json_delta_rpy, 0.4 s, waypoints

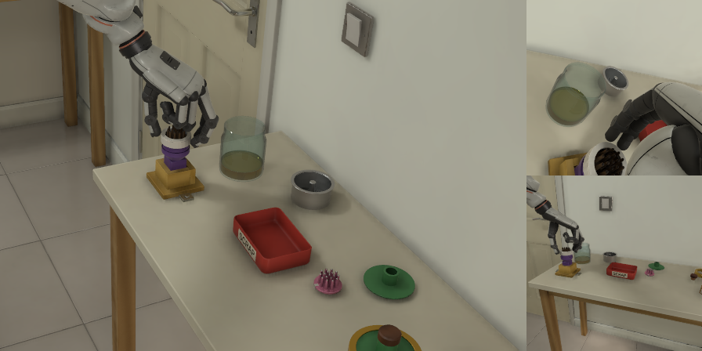R 657 18 929, 0 1 -100, 69 -72 -1, 65, tips 21 23 177, 33 109 178, 9 109 178, -14 57 94, -30 56 85. Camera -93 -1206 1751, 53 66 -54, 81 -58 9

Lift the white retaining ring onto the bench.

{"arm": {"position": {"x": -0.2, "y": 0.9, "z": -0.9}, "rotation": {"roll": -0.6, "pitch": 0.5, "yaw": -44.7}, "thumb": {"thumb_x": 0.0, "thumb_y": -0.4, "thumb_z": 0.0}, "index": {"index_x": 0.0, "index_y": -0.1, "index_z": 0.0}, "middle": {"middle_x": 0.0, "middle_y": -0.8, "middle_z": 0.0}, "ring": {"ring_x": -0.1, "ring_y": 0.1, "ring_z": -0.3}, "little": {"little_x": 0.5, "little_y": -0.2, "little_z": 0.0}}}
